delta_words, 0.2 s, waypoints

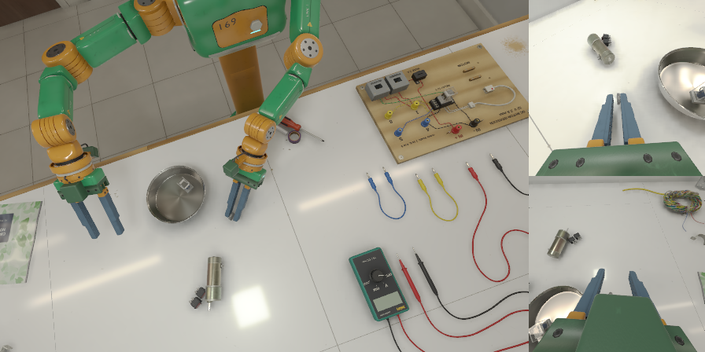R -395 615 108, 10 74 -67, -99 2 -13, 44. L -139 714 161, -36 66 -66, -88 -1 47, 12. Camera 724, -8 94 34, 100 9 0

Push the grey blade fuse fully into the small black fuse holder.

R right 0 tipaway 0 L left 1 near 3 tipaway 0
